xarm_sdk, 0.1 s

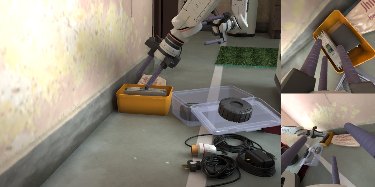R 565 -254 251, 65 76 -7, 76 -63 18, 116. L 720 193 122, 56 4 -83, -36 -89 -28, 51. Camera 438 1313 444, 25 -92 -31, -97 -26 -1
right.set_servo_cartesian([564.8, -253.9, 251.5, 111.3, -78.8, 118.6])
right.set_gripper_position(850)
left.set_servo_cartesian([719.5, 193.3, 121.9, -161.0, -29.2, -31.3])
left.set_gripper_position(375)

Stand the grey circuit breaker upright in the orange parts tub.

right.set_servo_cartesian([564.9, -253.9, 251.4, 111.2, -78.8, 118.6])
left.set_servo_cartesian([694.7, 192.5, 160.0, -161.0, -29.1, -31.3])
left.set_gripper_position(668)
